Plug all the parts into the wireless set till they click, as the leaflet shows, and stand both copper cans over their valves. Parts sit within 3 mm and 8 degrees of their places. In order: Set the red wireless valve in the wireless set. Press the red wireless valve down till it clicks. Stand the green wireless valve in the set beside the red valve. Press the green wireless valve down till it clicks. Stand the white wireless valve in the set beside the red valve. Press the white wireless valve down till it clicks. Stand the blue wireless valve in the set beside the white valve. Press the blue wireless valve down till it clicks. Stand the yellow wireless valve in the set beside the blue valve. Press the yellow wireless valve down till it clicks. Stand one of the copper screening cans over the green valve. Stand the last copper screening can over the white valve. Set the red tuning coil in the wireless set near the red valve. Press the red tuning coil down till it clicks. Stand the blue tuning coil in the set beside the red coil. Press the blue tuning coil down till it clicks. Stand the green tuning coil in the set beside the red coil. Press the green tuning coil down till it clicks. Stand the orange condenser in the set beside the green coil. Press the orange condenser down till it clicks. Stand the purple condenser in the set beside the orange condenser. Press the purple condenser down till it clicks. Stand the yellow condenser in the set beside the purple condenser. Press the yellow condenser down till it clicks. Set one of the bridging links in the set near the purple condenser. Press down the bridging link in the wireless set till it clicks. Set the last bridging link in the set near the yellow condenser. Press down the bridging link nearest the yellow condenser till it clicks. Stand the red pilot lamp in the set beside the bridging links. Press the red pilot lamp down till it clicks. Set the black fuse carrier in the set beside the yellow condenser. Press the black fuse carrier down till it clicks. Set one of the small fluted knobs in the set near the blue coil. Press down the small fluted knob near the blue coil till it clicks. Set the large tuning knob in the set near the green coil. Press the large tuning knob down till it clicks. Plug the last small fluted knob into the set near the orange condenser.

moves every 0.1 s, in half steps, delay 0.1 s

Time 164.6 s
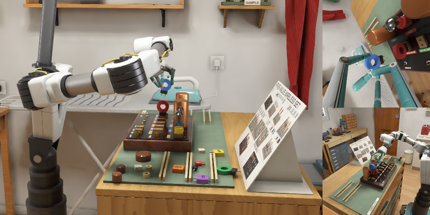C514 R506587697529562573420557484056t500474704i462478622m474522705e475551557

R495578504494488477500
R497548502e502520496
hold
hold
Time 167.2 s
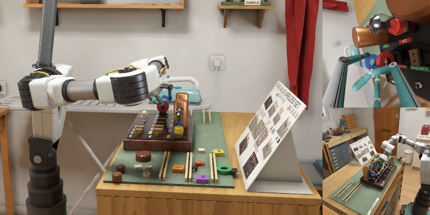C514 R505604698532559574431568475057t500472704i462478622m474520705e476559556

R497488502
hold
hold
hold
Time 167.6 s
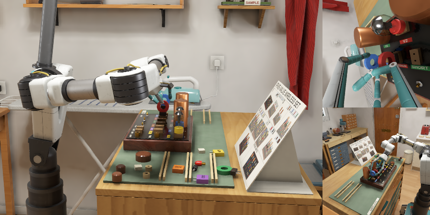C514 R505602698532559574431568475057t500472704i462478622m474520705e476558556

hold
hold
hold
R498500504
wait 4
R497502500502502499500
R497504500
R496506498
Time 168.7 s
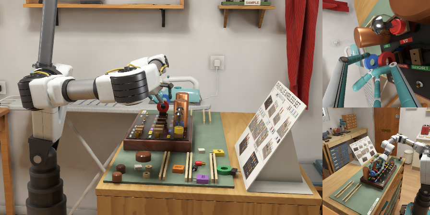C514 R505602698532559574431569476057t500472704i462478622m474520705e476559556

R497506500
R497508502
R497508502
R497508502
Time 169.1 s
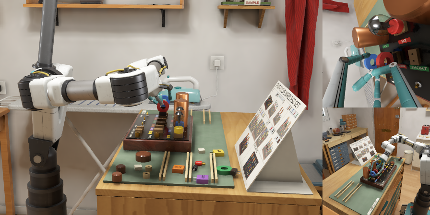C514 R505604697533558574431569476057t500472704i462478622m474521705e476559555

R497506502
R498506504
R498508504
R498508504
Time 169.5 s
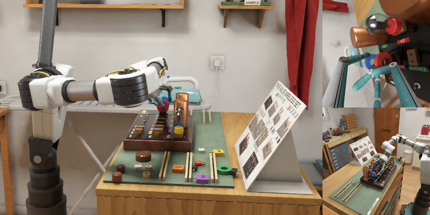C514 R505605697533558574431569476057t500472704i462478622m474521705e476560555

R498508501
R498508501
R498508501
R497508502
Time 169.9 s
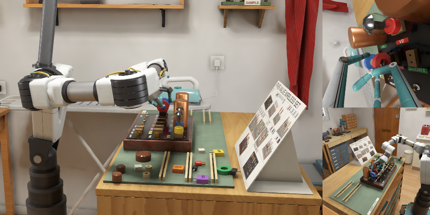C514 R505606697533558574432569477057t500472704i462478622m474520705e476561555

R500498503
R498498504
hold
hold
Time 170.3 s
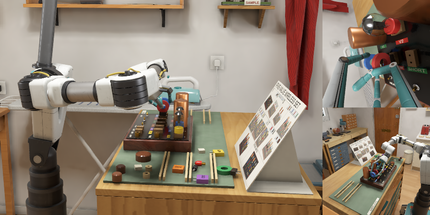C514 R505607697533558575432569477057t500472705i462478622m473520705e476561555

hold
hold
Rt500511498m512485497
Rt500479499m489506500
Rm484509500
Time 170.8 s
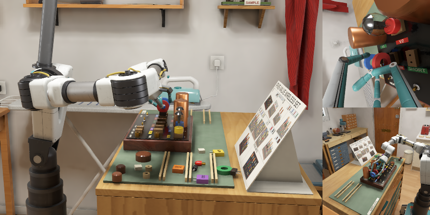C514 R505607697533558574431569477058t500471705i462478622m473520705e477561555

Rt500480498m479513499
Rt500487497m493504498
Rt500500497m503495496
Rt500506498
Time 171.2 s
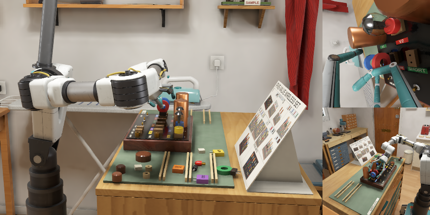C514 R505607697533558574431569476086t500446702i462478622m457529704e477561556

Rt500510499m505494497
Rt500506499
Rt500503499
Rm500500499
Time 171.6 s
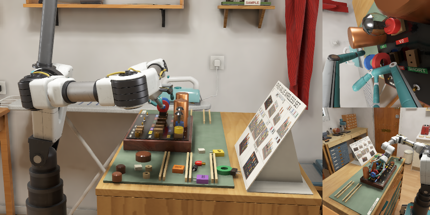C514 R505607697533558574431569476073t500456700i462478622m464521700e477561556

Rt500501500
hold
hold
hold
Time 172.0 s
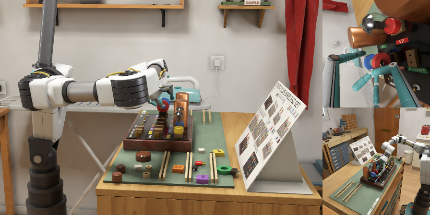C514 R505607697533558574431569476073t500458700i462478622m464521700e477561556

hold
hold
hold
R494490492496500501500
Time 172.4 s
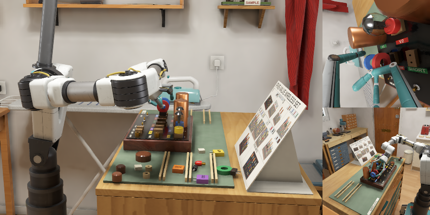C514 R505607697533558574431569476072t500458700i462478622m464521700e477561556

R490480483488498501500
R485468476474498502500
R482458476458494503500
R479450488442492505500
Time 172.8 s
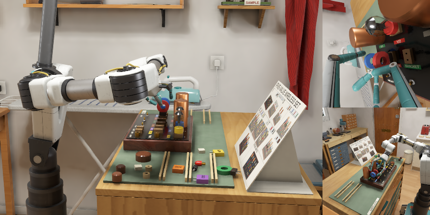C514 R504604694532564570431566471072t500458700i462478622m464521700e476558555

R475446503433488509500
R474446519428488510500
R474450526429486511500
R477460529439488512500
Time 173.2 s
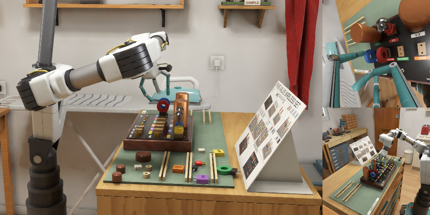C514 R500597692525586544431548445072t500458700i462478622m464521700e478541570

R480476527451490511500
R486496518466492507500
R491512509478494504500
R495514504
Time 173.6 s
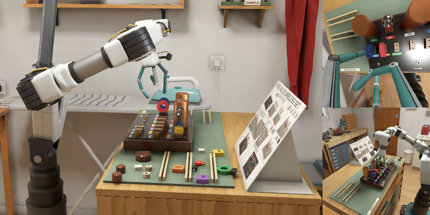C514 R497595695518596521433527431072t500458700i462478622m464521700e479530590

R497508502496500501500
hold
hold
R500504503
R501508504
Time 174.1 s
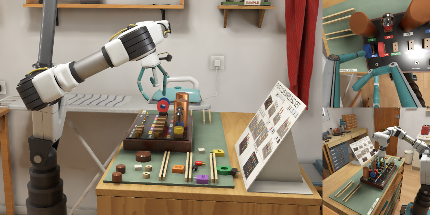C514 R497597694517597518433525430072t500458700i462478622m464521700e479530593

R500510503
R498510504e501502502
R498512504e500500500
R498514504e503506500
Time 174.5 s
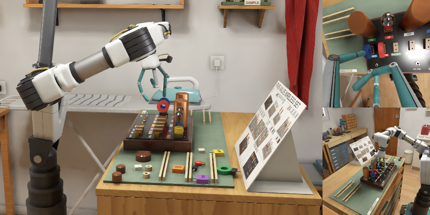C514 R497598695517597518433525430072t500458700i462478622m464521700e479531593

R498516501e504510499
R498516501e504510499
R500518500t500503500
R500522500t500506500
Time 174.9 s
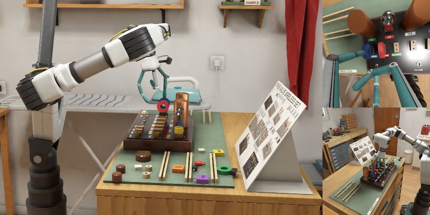C514 R497600695518597519433526430074t500455699i462478622m464521700e479531593

R500524500t500510500
R498528501495500504500t500513501
Rt500515501
Rt500514502
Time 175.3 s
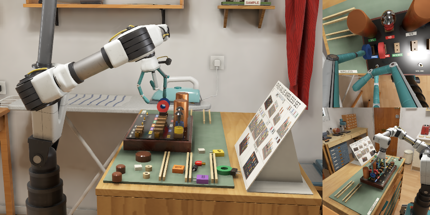C514 R497600695519596520433528431073t500457699i462478622m464521700e479531592

hold
hold
Rt500511500
Rt500510499
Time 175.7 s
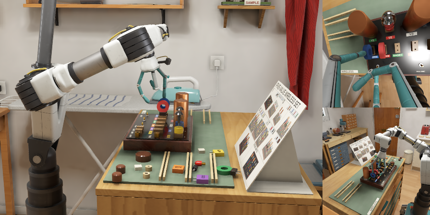C514 R497600695520595522433530432071t500459700i462478622m464521700e479531592

R498520501t500508498
R498500501t500507497
R498468501t500506498
R498430501492502506500t500504499
R499404496494506502500t500498501
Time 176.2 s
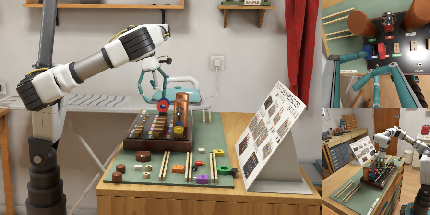C514 R497598695518597519433526431068t500464698i462478622m464521700e479531593

R501404484497508500500t500494502
R512426462499510498500
R529452430499512498500t500497501
R542470398499514496500
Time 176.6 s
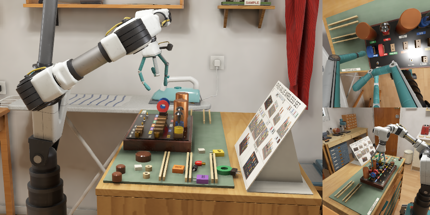C514 R499584691519597517430525433072t500459700i462478622m464521700e476525593

R552482371499518496500t500499500
R559488356499520496500e471510381
R563494348499524496500
R564496346499524496500
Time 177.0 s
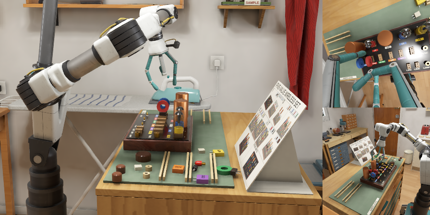C514 R508581670522596515424527440072t500458700i462478622m464521700e473525577

R562496347500526493500
R564498346500526493500
R562498347500526493500
R565498347501528492500
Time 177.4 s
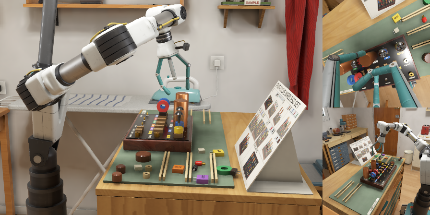C514 R519581645528595512418530452072t500458700i462478622m464521700e466529558

R565500347501528492500e446528411
R564502346501528492500
R562504347501526492500
R562506347501526492500
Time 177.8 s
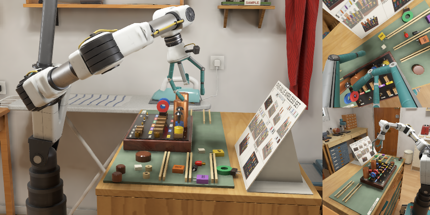C514 R530581619533594509413534465072t500458700i462478622m464521700e458533543

R565510347503526490500
R565516347503526490500
R565522347503524490500e458538449
R559530356503522493500
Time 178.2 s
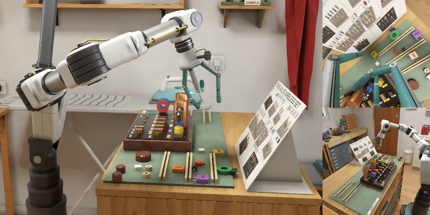C514 R541583594539592506410539479072t500458700i462478622m464521700e450539533

R553540368503520493500
R541558396503518493500
R529580430503516493500
R516600464503514493500
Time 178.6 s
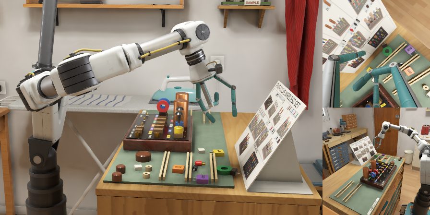C514 R549591573542591503410542490072t500458700i462478622m464521700e445545527

R509618486501512494500
R506614498501510494500e494542485
R507596503
R505566504500504497500
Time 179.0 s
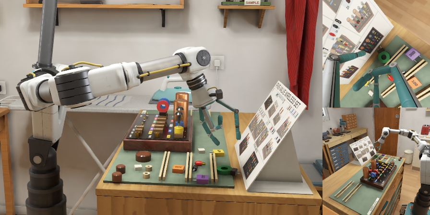C514 R552609569545589501411545496072t500458700i462478622m464521700e444553523

hold
hold
R500502503
hold
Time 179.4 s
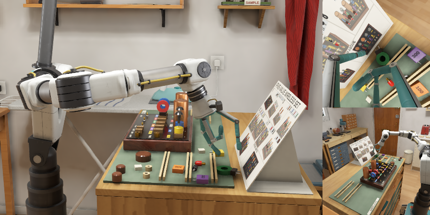C514 R553615569545589501411545497072t500458700i462478622m464521700e444555523

hold
hold
hold
R500494503
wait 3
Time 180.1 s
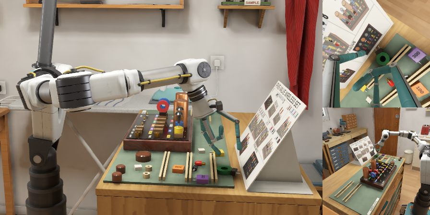C514 R553615569546589501411546497072t500458700i462478622m464521700e444555523

hold
Rt500491500i505503517m492504500
Ri511506522
Ri512507522
Ri515508521
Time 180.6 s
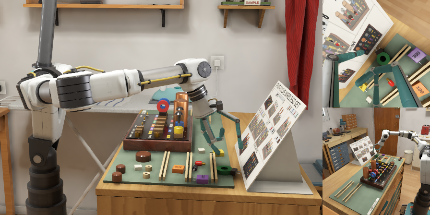C514 R553615569546589501411546497078t500451700i466481636m458524700e444555523

Ri516509520
Ri518510519
Ri519511517
Ri521512515
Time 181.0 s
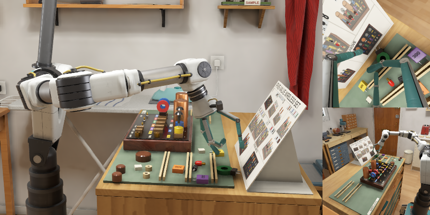C514 R553615569546589501411546497066t500449700i486492662m456525700e444555523

Ri522513514
Ri524514512
Ri523513510
Ri518511508
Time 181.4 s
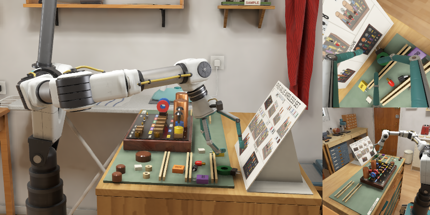C514 R553615569546589501411546497065t500449700i513507681m456525700e444555523

Ri514508507
Ri511506506
Rt500524500i498499506m507496500
Ri498499506
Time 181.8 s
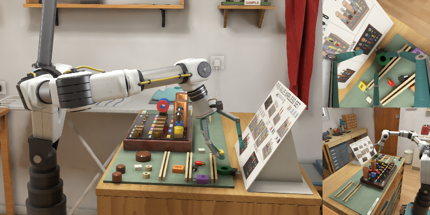C514 R553615569546589501411546497081t500449700i534520691m456525700e444555523

Rt500533494i499500506
Rt500532491i505503505
Rt500532489
Rt500530486i502501501
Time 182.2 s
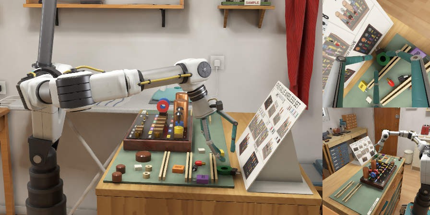C514 R553615569546589501411546497051t500487695i535520699m463522700e444555523

Rt500528483
Rt500526482
Rt500522484
Rt500519486
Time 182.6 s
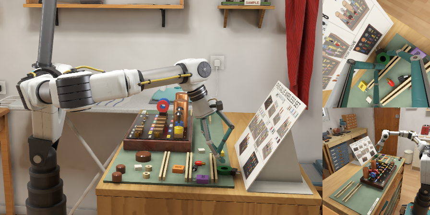C514 R553615569546589501411546497061t500526675i537521700m463522700e444555523

Rt500517487
Rt500514489
Rt500509493
hold
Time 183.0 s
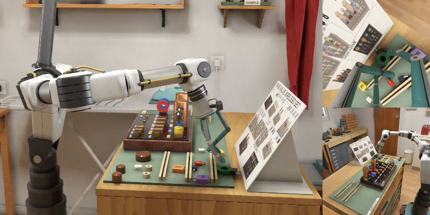C514 R553615569546589501411546497077t500549657i537521700m463522700e444555523

R497498502
R498504501
R501512502
R504524502
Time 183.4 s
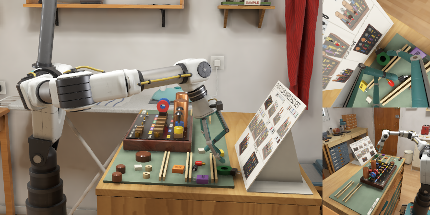C514 R553615569546589501411546497080t500554654i537521700m463522700e444555523

R506532501
R508540501
R508542501
R507536503
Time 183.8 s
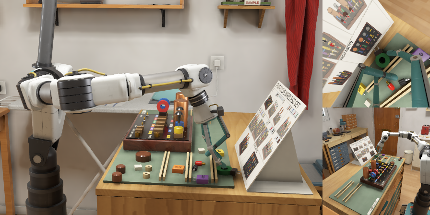C514 R554620569545589501411545497080t500554654i537521700m463522700e445557523

R504526502
R501514502
hold
R500500503
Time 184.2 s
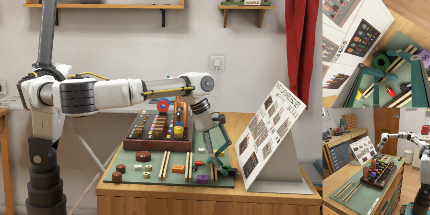C514 R555626569545589501411545497080t500554654i537521700m463522700e446559523

hold
hold
Ri480488500m520489500
Ri483490502m517490502
Ri483490501m517490501
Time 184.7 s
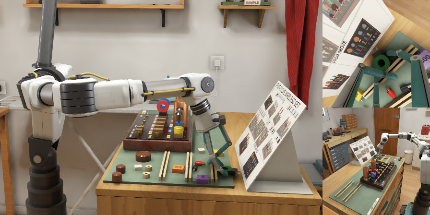C514 R555626569546589501411546497074t500554654i533519700m466520700e446560523

Ri480492499m519491500
Ri476493497m524492497
Rm523495497
Ri477497496m524497496
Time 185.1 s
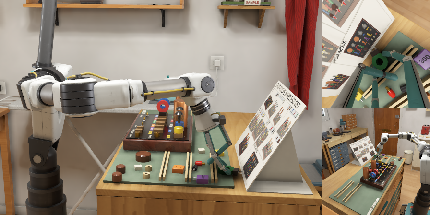C514 R555626569546589501411546497062t500554654i527510704m471510704e446559523

hold
hold
R491480504500502500500
R482458506503504500500
R475420506510506500500
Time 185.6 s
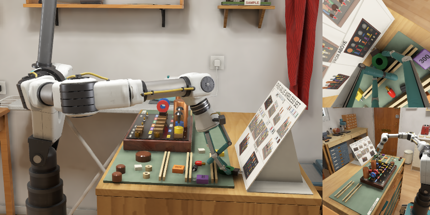C514 R555626569545589501411545497062t500554654i527510704m472511705e446559523

R471388504517510500500e471474487
R477360499526516501500e473468490
R483342497531520502500e479466495
R489334498537522503500e487464502
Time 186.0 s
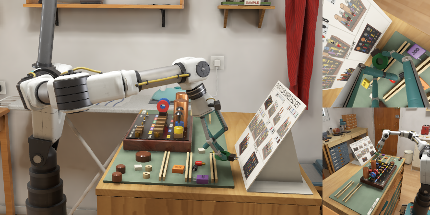C514 R551611570546589505411545506062t500554654i527510704m472511705e442555521

R489334505540522504500
R482348526541522505500
R470364554542524507500
R454390587543526508500
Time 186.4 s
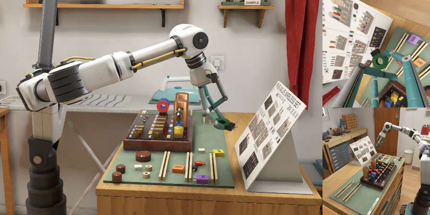C514 R550585571545587519412540526062t500554654i527510704m472511705e440549522

R443412613547528510500
R433436632551528515500
R430454642553528519500e491500494
R426472647554528520500e490504493
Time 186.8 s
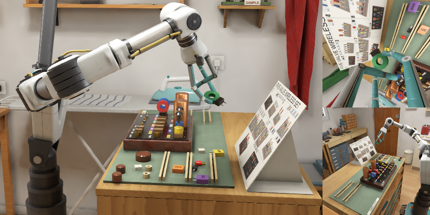C514 R542569588545583533416526548062t500554654i527510704m472511705e440546523

R426484650555528525500
R424494651556526526500
R425500653555524529500
R425506653554522530500
